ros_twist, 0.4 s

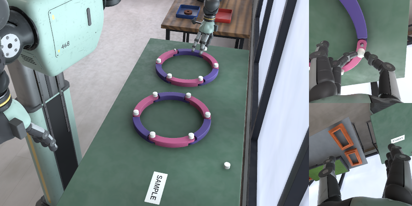R 398 -466 440, 0 0 -100, 0 100 0, 126, tips 0 -75 145, 23 74 147, 0 74 147, -23 74 147. L 261 788 71, -1 -6 -100, 12 99 -6, 15, tips 0 18 144, 23 -81 144, 0 -15 146, -23 -80 144. Base. Camera 849 -692 934, -41 67 -62, 85 52 1

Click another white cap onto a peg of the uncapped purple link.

right_twist: {linear: {x: 0.001, y: 0.000, z: 0.000}, angular: {x: 0.00, y: 0.00, z: 0.00}}
right_gripper: {position: 0.126}
right_thumb: {thumb_x: 0.000, thumb_y: 0.000, thumb_z: 0.000}
right_index: {index_x: 0.000, index_y: 0.000, index_z: 0.000}
right_middle: {middle_x: 0.000, middle_y: 0.000, middle_z: 0.000}
right_ring: {ring_x: 0.000, ring_y: 0.000, ring_z: 0.000}
left_twist: {linear: {x: -0.014, y: 0.003, z: -0.007}, angular: {x: 0.01, y: -0.02, z: 0.01}}
left_gripper: {position: 0.000}
left_thumb: {thumb_x: 0.000, thumb_y: 0.000, thumb_z: 0.000}
left_index: {index_x: 0.000, index_y: 0.000, index_z: 0.000}
left_middle: {middle_x: 0.000, middle_y: 0.000, middle_z: 0.000}
left_ring: {ring_x: 0.000, ring_y: 0.000, ring_z: 0.000}
cmd_vel: {linear: {x: 0.000, y: 0.000}, angular: {z: 0.000}}
